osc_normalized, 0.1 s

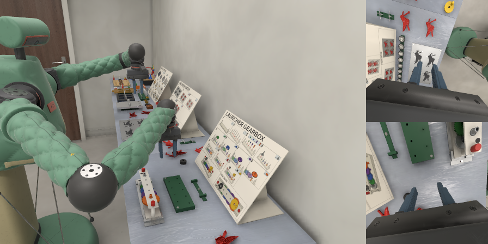R 655 -304 87, 0 -14 -99, -100 -3 0, 51. L 568 53 291, 0 0 -100, -100 -3 0, 25. Base. Camera 450 -1209 613, 27 89 -37, 96 -28 3

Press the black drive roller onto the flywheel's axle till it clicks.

[0.115, 0.067, -0.057, 0.043, 0.006, 0.006, 0.07, 0.000, 0.000, 0.000, 0.000, 0.000, 0.000, 0.55, 0.000, 0.000, 0.000]
